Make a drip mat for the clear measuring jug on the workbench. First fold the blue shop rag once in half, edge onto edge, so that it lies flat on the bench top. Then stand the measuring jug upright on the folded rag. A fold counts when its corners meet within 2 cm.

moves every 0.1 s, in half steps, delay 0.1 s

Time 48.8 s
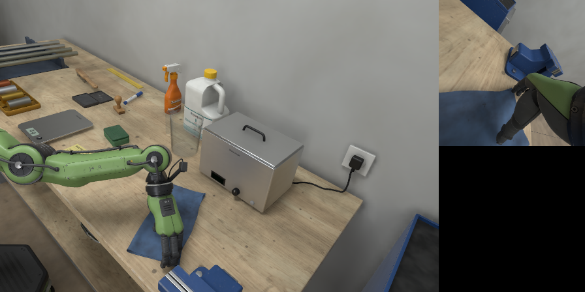C534 R487660371482598496554506416093t515493625i521600626m504601625r487601621e408617387

hold
hold
hold
Ri501500500
hold
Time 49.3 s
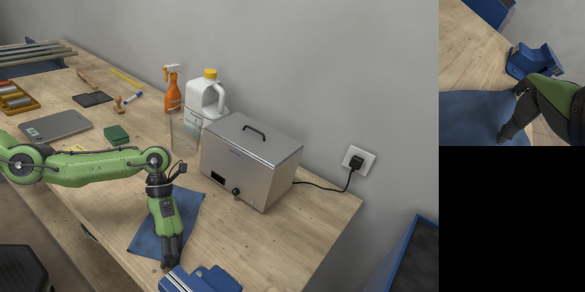C534 R487661371482598495554506416093t515493625i521601626m504601625r487601621e408617387

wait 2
R500490500i501499499
R499476502
R498458504
R496448507501500498500i499501500
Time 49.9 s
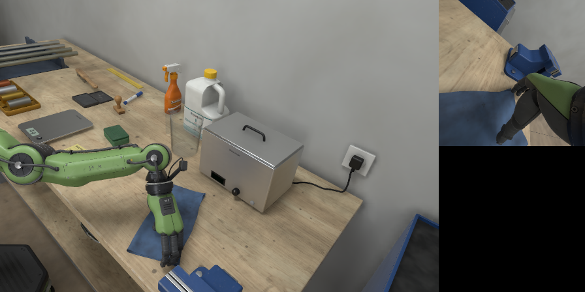C534 R487658371482598495554506416092t515493625i522599625m504601625r487601621e408617387

R497460505i499501501
hold
hold
hold
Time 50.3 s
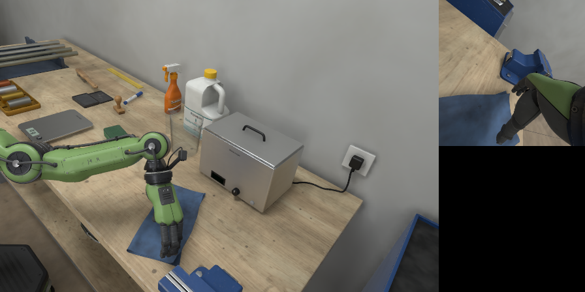C534 R487652372483598496554506416093t515493625i521601625m504601625r487601621e409615386

hold
R498518499
R500536496499500502500
R500542496
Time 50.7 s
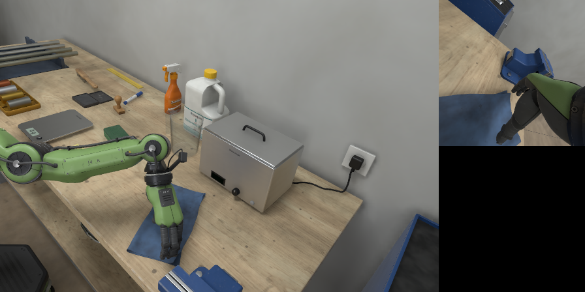C534 R487653372483598496554506416093t515493625i521600626m504601625r487601621e409616386

R502536496
R501524498
R498514499500500500500
hold
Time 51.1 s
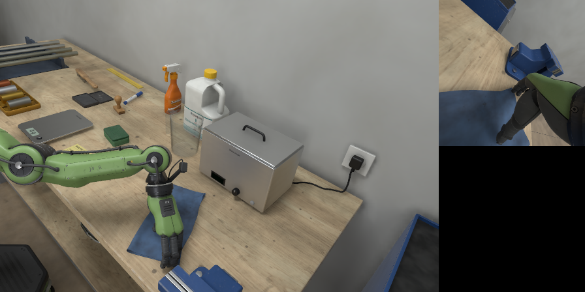C534 R487661371482598495554506416093t515493625i521600626m504601625r487601621e408617387

hold
R496502503499500502500
R493502505498500504500
R491502509498500504500i500499500
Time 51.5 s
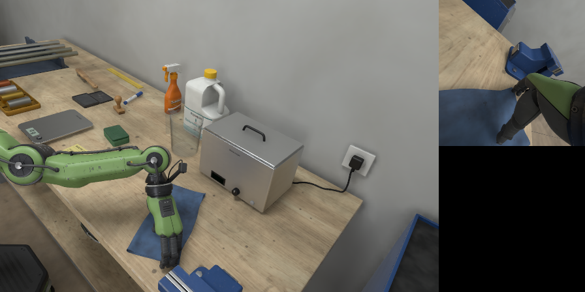C534 R487661371481598495554506416093t515493625i521601625m504601625r487601621e408618387

R491502509498500504500
hold
Ri501498500
hold
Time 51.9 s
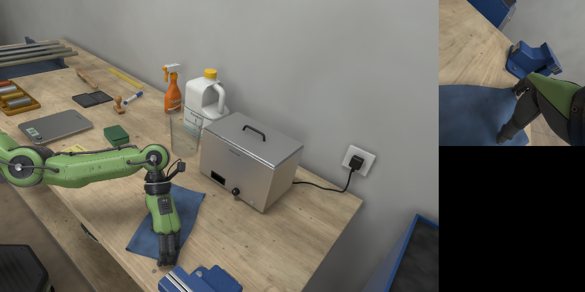C534 R485661372480598493554505416093t515493625i521602625m504601625r487601621e408619387

hold
Ri500498501
R503500499
R507500495503500499500i500497501
R511502492504500497500
R514502491505500496500
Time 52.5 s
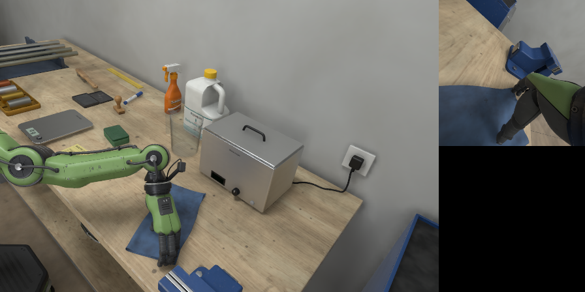C534 R486661372480598494554506416092t515493625i521599626m504601625r487601621e408619387

R510500494i501500500
R506496497i501501500
R503486499i501502500
R501474503
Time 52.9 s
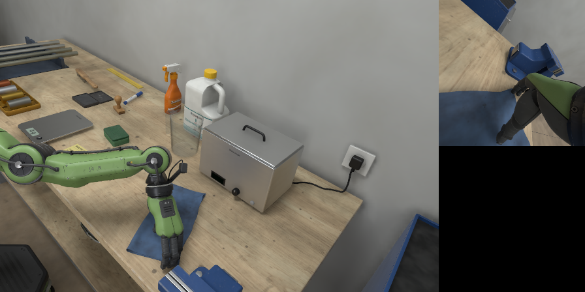C534 R488661371482598496554506416092t515493625i521598626m504601625r487601621e408617387

R497462505501500498500
R496456507
R496464507i499500500
R498482504
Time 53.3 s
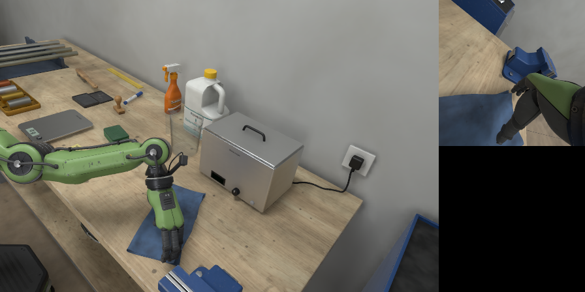C534 R487654371483598496554506416092t515493625i522600626m504601625r487601621e409616387

hold
hold
hold
R491492520496496500500t500507500i500493500m500492500r500491500
R484486542491488500500t500511500i500489500m500488500r500488500
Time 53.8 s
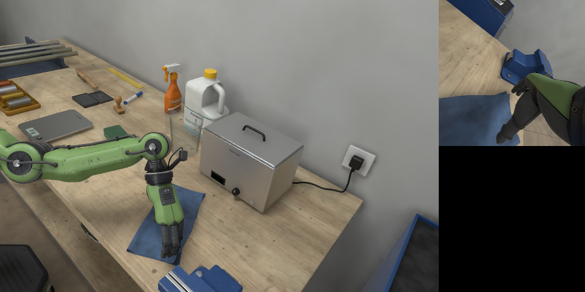C534 R487652372483598496554506416093t515493625i521600626m504601625r487601621e409615386

R476482562488482498500t500510499i500491499m500488500r500488500
R472478569487478495500t500509499i500491499m500488500r500488500
R473480563489480494500t500511500i500490500m500488500r500488500
R477486547493484496500t500502500i500497500m500497500r500495500
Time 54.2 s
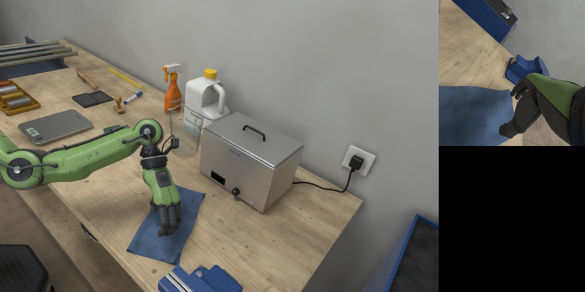C534 R483648382486598486563498423066t515506624i521587625m504586625r487586621e406622386

R488492526496490498500t500506500i500497500m500499500r500496500
Rt500502500i500497500m500496500r500497500
Rt500504500i500495500
R500500500t500504500i500495500
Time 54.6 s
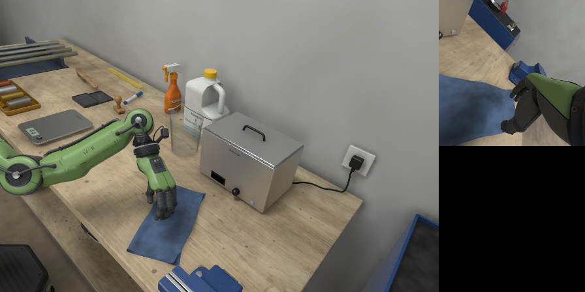C534 R481646389489598482569494428053t515513624i521581625m504580625r487578622e405625385

Rt500505500i500498500
R504502493500502500500t500501500i500498500m500498500r500498500
R512506474501508498500t500508500i500491500m500495500r500490500
R519510451502514496500t500511500i500489500m500495500r500493500
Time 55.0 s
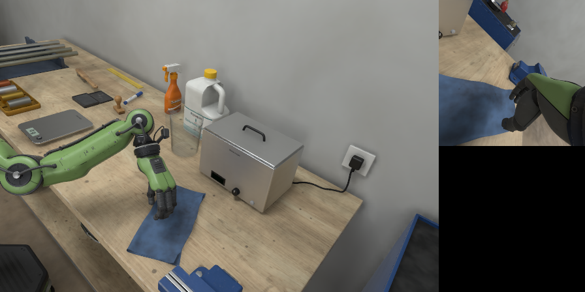C534 R481646388489598482569495428045t515517624i521577625m504576625r487577622e405624385

R526514435502516496500i500494500m500495500r500495500
R528518427503516495500t500504500i500497500m500495500r500497500
R530520423504518493500i500498500m500499500
R529526429505516491500t500507498i500494499m500498499
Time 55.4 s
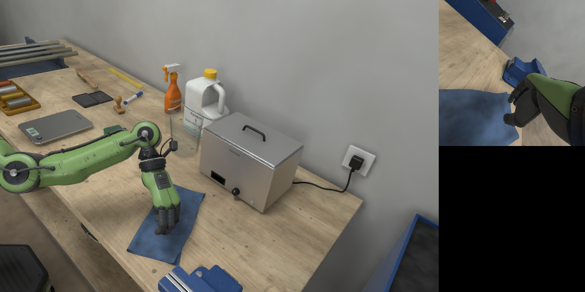C534 R486649376489598485561494421026t515527624i520567626m504569625r487568622e406621383

R524536443507514492500t500501500i500498500m500499500
R517542459506510494500t500506499i500497499m500497499
R510542481503506495500t500497501i501503500m500498500
R505536496
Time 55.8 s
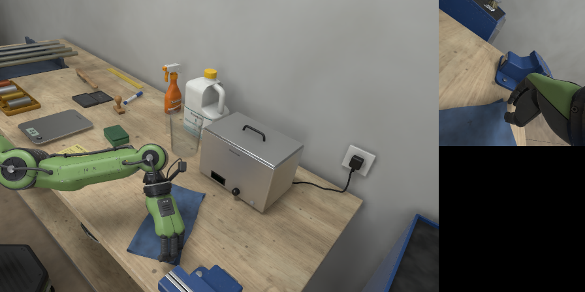C534 R491656364493599490552495415020t515530624i520563625m504567625r487566622e407618383

R501526503
R499514502t500499500
hold
R500506500
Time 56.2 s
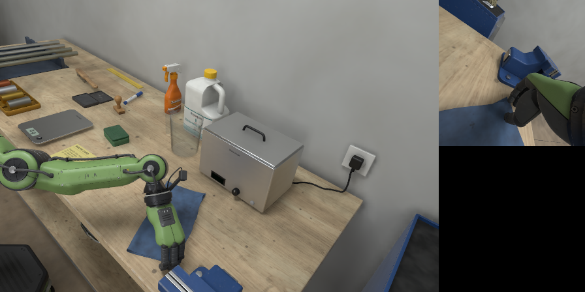C534 R491661363494599491551495414022t515529624i521566625m504566625r487566622e407619383

Rt500498500
hold
Rt500500501i500499500r500496500
Rt501505500i499498500m500499500r500495500
Rt501511497i499494498m500497499
Rt502517495i499491498m500495499r500497500
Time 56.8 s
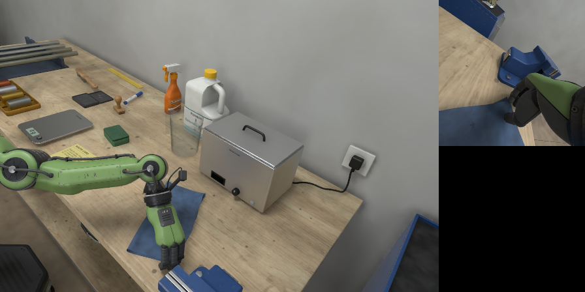C534 R491661363494599491551495414021t515530624i521565625m504565625r487563622e407619383

hold
Rm500497499r500498500
Rt500502500i500498500m500498500r500498500
Rt500499501i500499500r500498500
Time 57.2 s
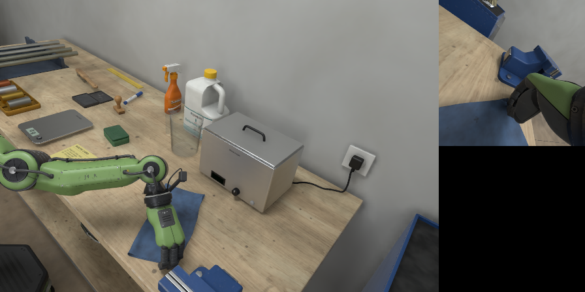C534 R491662363494599490551495414000t516544620i520558624m504560624r487560622e407619383

Rt499496502r500498500
Rt499495502i501500501r500497500
Rt499495502i501501501m500500501
Rt500496502i500502501
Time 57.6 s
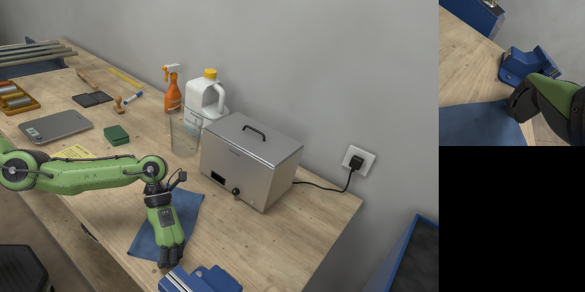C534 R491662363494599490551495414003t516541622i521557624m504559624r487557622e407619383

Rt500497501r500499500
Rt500497501r500499500
hold
R500496500r500499500
R502486501t500496501
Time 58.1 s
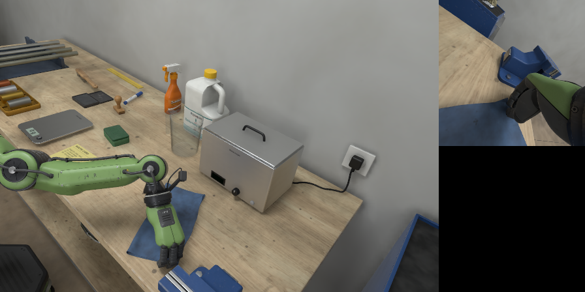C534 R491662363494599490551495414005t515539623i520558625m504559625r488555622e407619383

R500468504
R496450507t500495501i501502501m500502501r500505500
R489444517499500502500t500495500i501503500m500503500r500507500
R482454525498500504500t500496500i500503500r500507500
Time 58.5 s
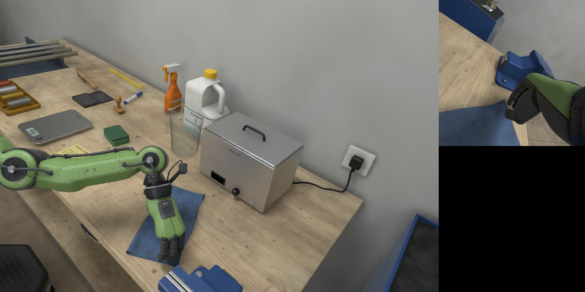C534 R491655364494599490551495414012t515534624i521560625m504560625r488557622e407618383

R488478518t500498500
Rr500502500
hold
R499496502t500496500i500504500m500505500r500505500
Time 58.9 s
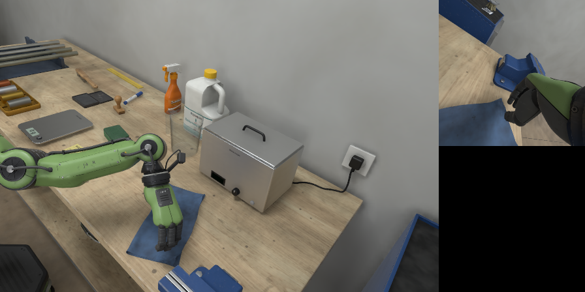C534 R489650367493599489551495414017t515531624i521563625m504562625r487563622e407617382

R499474511498494499500t500487500i500513500m500513500r500513500
R498448521495488497500m500513500r500511500
R493426539493480496500i500508500r500508500
R486416556491474495500
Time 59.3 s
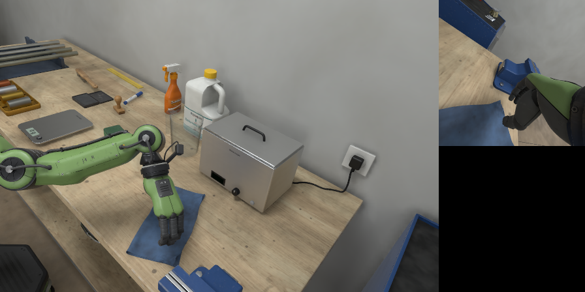C534 R489643370495599487556492418040t515519624i521574625m504575625r487574622e407617381

R481422574492470493500
R477434585494468494500t500499500
R476448596498468495500
R475458600499466493500
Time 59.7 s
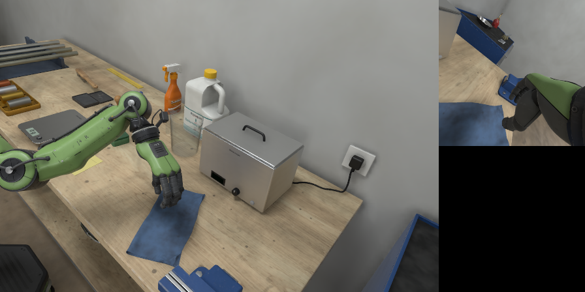C534 R485628385502598481572485432044t515518624i521576625m504576625r487576622e407618381

R475466605502466492500
R474470604502464492500
R475470605505464491500
R474474607505464491500
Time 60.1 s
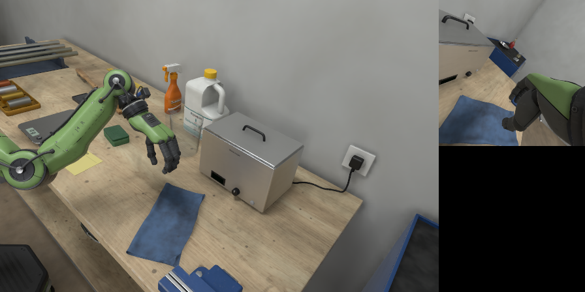C534 R480621407513598484586481452044t515518624i521576625m504576625r487576622e407622387

R476476608507464492500
R476480608507464492500
R481484608508464493500
R486490611508464493500
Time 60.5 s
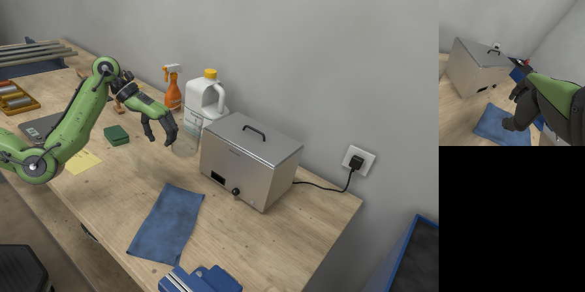C534 R476617429522597492594477475044t515518624i521576625m504576625r487576622e406626398

R492496612508464493500
R495500611507466492500
R497502612507466492500
R498504610507466492500
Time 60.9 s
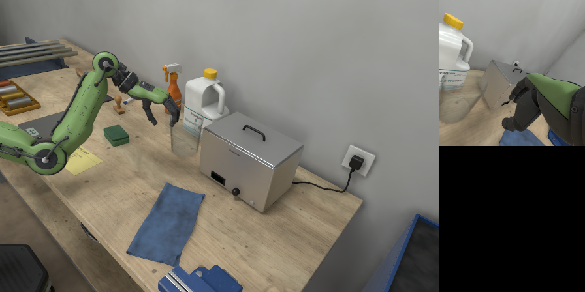C534 R475616452527596503596473497044t515518624i521576625m504576625r487576622e405629411

R499504611506468489500
R499506606506470489500
R498506588505476491500
R498504563503484495500
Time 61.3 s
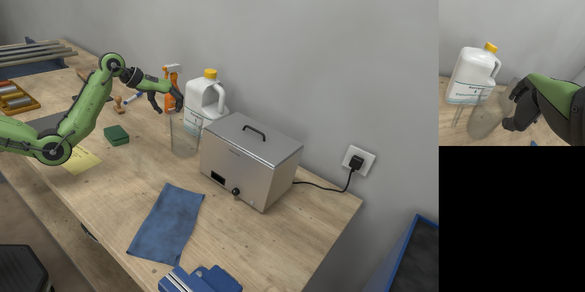C534 R475617474532594513592466518044t515518624i521576625m504576625r487576622e401631423

R498502533502492496500
hold
hold
R500500500500500500500
R500504500t500504500i500496500m500496500r500496500
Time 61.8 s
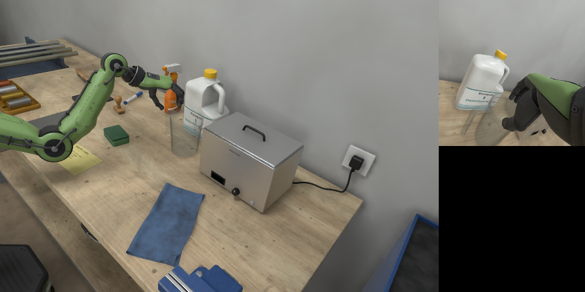C534 R475617480533593516591464522044t515518624i521576625m504576625r487576622e399632428

R500524500t500505500r500495500
R501548498i500495500m500496500r500495500
R501564498t500501500i500499500m499500500
R500566500t500506499i500497500m500498500
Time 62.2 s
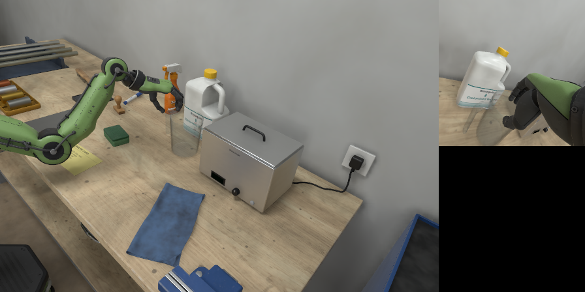C534 R475621480533593516591464522037t515521624i521572625m504573625r487572622e398635427

R500558500t500501500i500499500m500499500
R500546500t501507499i500495499m500497500
R500526500t500501500i500499500m500499500
Rt500506499i500496500m500498500
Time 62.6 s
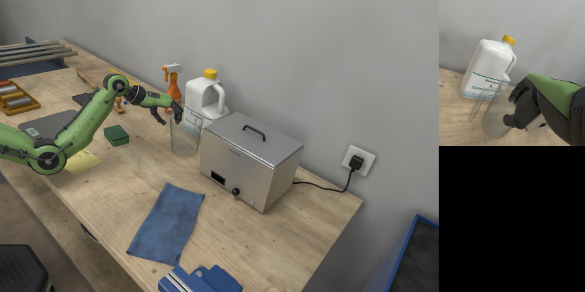C534 R475634480533593516591464523030t515525624i521569625m504571625r487571622e395641423

Rt499497501i500502501m500500501
hold
Ri500503500
Rt500498500m500500499
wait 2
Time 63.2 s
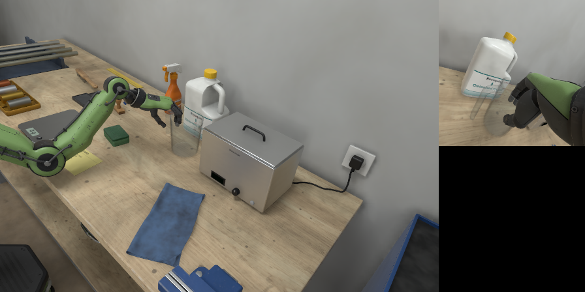C534 R475635480533593516591464523031t515524624i521570625m504570625r487571622e395641422

R502498501
hold
R500500500
hold
Rt500505500i500495500m500496500r500495500
hold
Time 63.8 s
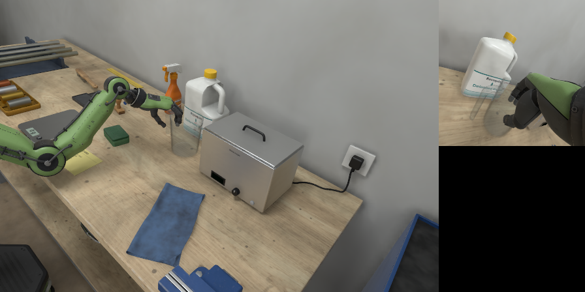C534 R475635480533593516591464523031t515524624i521570625m504570625r487571622e395641422

Ri500495500m500496500r500495500
Rt500504500i500495500m500496500r500495500
Rt500504500i500495500m500496500r500495500
Rt500504500i500495500m500496500r500495500
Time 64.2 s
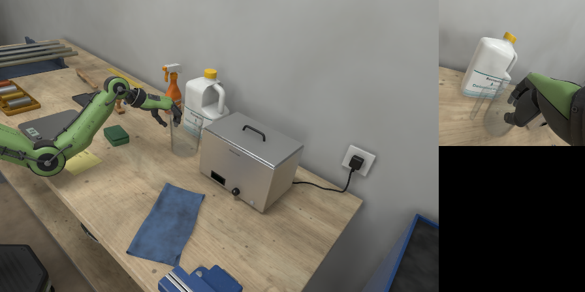C534 R475635480533593516591464523020t515529624i521563625m504565625r487564622e395641422

Rt500504500i500495500m500496500r500495500
Rt500504500i500495500m500496500r500499500
Rt500504500i500494500m500496500
Rt500504500i500499500m500496500
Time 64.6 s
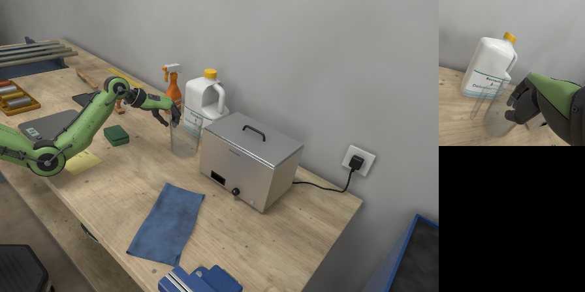C534 R475635480533593516591464523011t515534624i521558626m504560625r487559622e395641422

Rt500504500m500496500
Rt500499500m500496500
Rt500499500m500495500
Rt500506498i500495498m500499499r500499499
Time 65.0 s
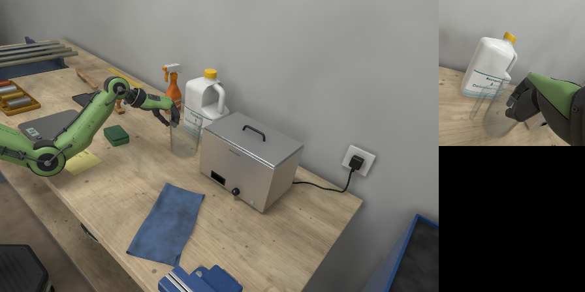C534 R475635480533593516591464523004t515537625i521557626m504555625r487560622e395641422

Rt502519493i499488495m500497497r500497499
Rt504530487i499483493m500494496r500496499
Rt504532485i499481492m501491496
Rt504530485i499481491m501491496r501496499
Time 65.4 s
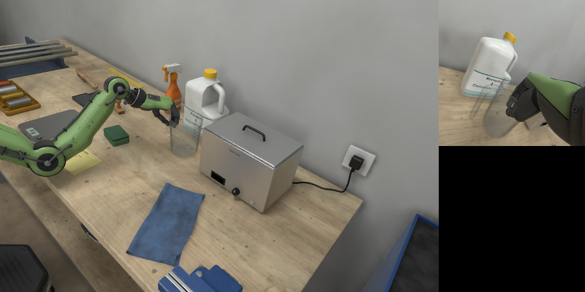C534 R475635480533593516591464523000t515541624i521555625m504554624r487558621e395641422

Ri499480490m501491495r501495498
hold
Rt502529485r500497499
R496484498
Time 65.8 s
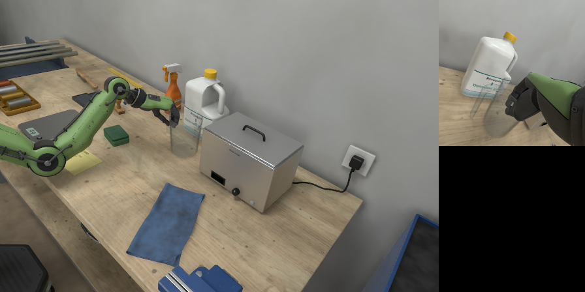C534 R475635480533593516591464523000t517540624i523555625m505553624r488557621e395641422

R493462492501502498500
R488444475501506498500
R480440453501512498500
R470454429501518498500
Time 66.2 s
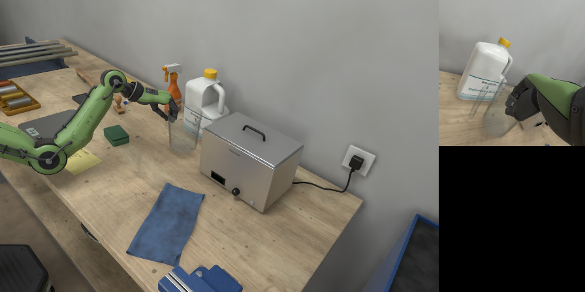C534 R474629478533593516591464521000t517540624i523555625m505553624r488557621e396639422

R464478410500522500500i496481491m500492496r500495498
R465498401500528500500
R470506395500532500500
R484506394498534499500
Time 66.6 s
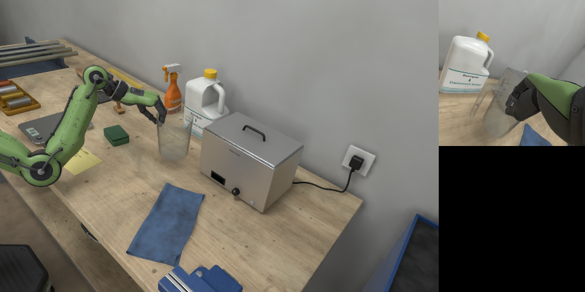C534 R467624459536593510593463504000t517541624i523555625m505553624r487557621e398640410

R503504393498536499500
R518502394498538499500
R527500394498540499500
R533498397498540499500
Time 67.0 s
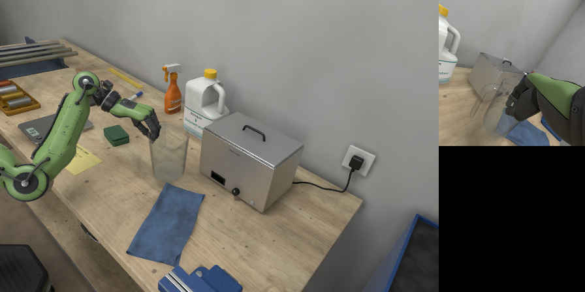C534 R467625439538592501591463483000t517541624i523555625m505553624r487557621e400637393

R533498400498538499500
R532502406499536497500
R530512411499534497500
R525522425499528497500t500529485i497479490m500493497r501495498
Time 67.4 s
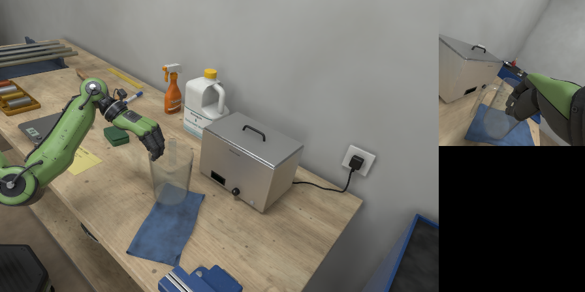C534 R475625416537592489582462457000t517541624i523555625m505553624r487557621e401630381

R516534445498520499500
R510540465498512499500
R504536480498508499500
R501524489500504500500
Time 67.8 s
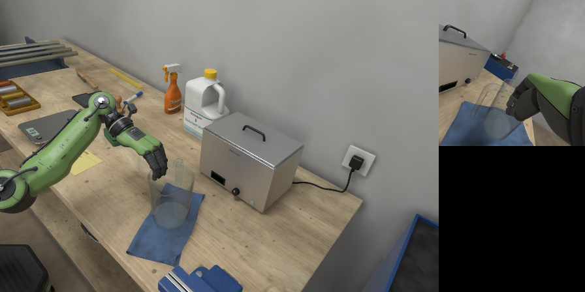C534 R478632406536592484575461446000t516541624i520555625m504553625r488555621e400628374

R500510496
R498502499
hold
hold
hold
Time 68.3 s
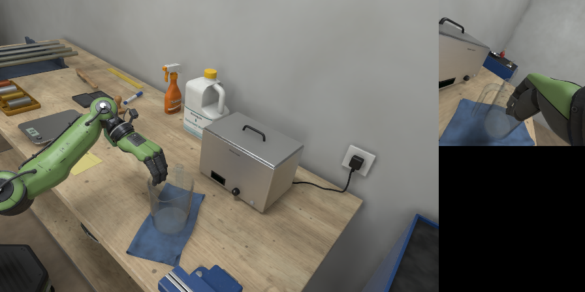C534 R478635405536592483574461445000t516541624i520556625m504553625r488555621e399629373

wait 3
Rt500515494i500489496m500497498r500498499
Rt500499500i500499500m500499500r500499500
Rt500499500i500501500m500501500r500502500
Rt500498500i500502500m500503500r500503500
Rt500498500i500504500m500504500r500504500
Rt499492500i500508499m500509500r500508500
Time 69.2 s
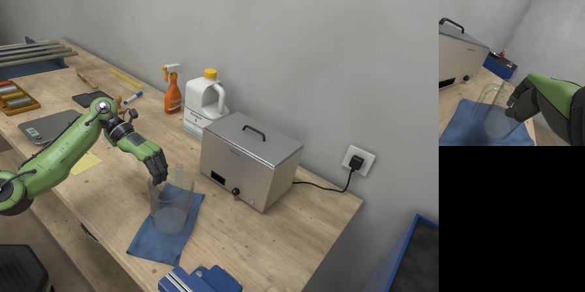C534 R478635405536592483574461445004t516538624i520558626m504555625r488558621e399629373

R498500499500500500500t499484500i500515499m500514500r500514500
Rt499483500i500514500m500515500
Rm500512500r500510501
hold
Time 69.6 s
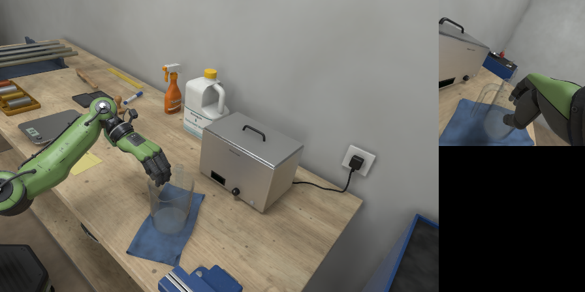C534 R478635405536592483574461445036t515522624i520573625m504571625r488572621e399629373

hold
Ri501500500
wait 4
R500488500
R499466502499500497500
